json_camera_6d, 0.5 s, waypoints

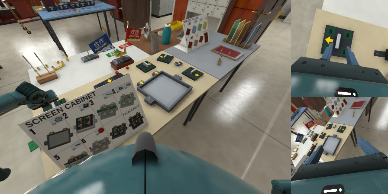R 400 -85 223, 3 -30 95, 97 25 5, 110. L -532 39 642, -34 28 90, 77 -48 43, 40. Base. Head 0 49. Camera 595, 0 -66 -75
{"right": {"position": [0.400, -0.085, 0.223], "rotation": [0.259, -0.920, -0.294, 0.966, 0.254, 0.053], "gripper": 0.110}, "left": {"position": [-0.532, 0.039, 0.642], "rotation": [-0.548, -0.835, 0.051, 0.766, -0.476, 0.432], "gripper": 0.040}, "base": [0.000, 0.000, 0.000], "head": [-0.002, 0.848]}

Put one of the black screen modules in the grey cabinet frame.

{"right": {"position": [0.400, -0.085, 0.223], "rotation": [0.259, -0.920, -0.294, 0.966, 0.254, 0.053], "gripper": 0.110}, "left": {"position": [-0.555, 0.063, 0.697], "rotation": [-0.547, -0.836, 0.050, 0.766, -0.476, 0.432], "gripper": 0.030}, "base": [0.000, 0.000, 0.000], "head": [-0.002, 0.848]}
